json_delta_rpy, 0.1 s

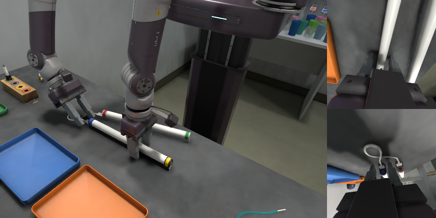R 433 -207 24, -4 65 -76, -100 -5 1, 36. L 420 13 24, -1 1 -100, -100 -5 1, 46. Camera 747 290 486, -67 -43 -60, -57 82 6

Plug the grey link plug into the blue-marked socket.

{"right": {"position": {"x": -0.4, "y": -2.4, "z": 4.9}}}
